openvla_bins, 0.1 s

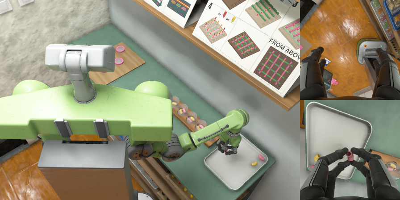R 369 238 1402, 2 64 77, -85 -40 35, 4, tips 19 -11 146, 18 9 146, -18 8 145, -18 -5 145. L -547 142 1524, 1 63 78, 100 1 -2, 126, tips 18 74 147, 18 -74 147, -18 -74 147, -18 74 147. Base. Camera 1333, -1 -63 -78

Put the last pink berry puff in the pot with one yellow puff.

120 112 141 128 117 115 0 128 128 128 128 128 128 128 128 128 128 128 128 128 128 128 128 128 128 255 128 128 128 128 128 128 128 128 128 128 128 128 128 128 128
